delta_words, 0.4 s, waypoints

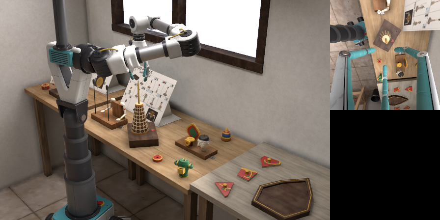R -129 725 2002, 1 100 2, 99 -1 12, 67, tips 0 -40 199, 35 20 200, -35 20 199. Base. Camera 1104, 0 42 91, 100 0 0

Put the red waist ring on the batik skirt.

R right 45 down 111 near 105 tipnear 1 open 1t500500500i500500500m500500500 B500500500
